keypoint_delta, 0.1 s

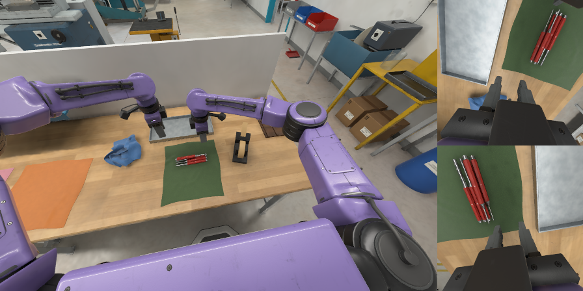R -73 538 428, 0 100 2, -18 -2 98, 34. L -246 479 412, 0 100 -1, 31 -1 -95, 34. Base. Head -10 55. Camera 626, 0 82 57, 100 0 0

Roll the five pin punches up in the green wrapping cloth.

R502510515502499497502501497 L509548502493501500507500504 B500500500
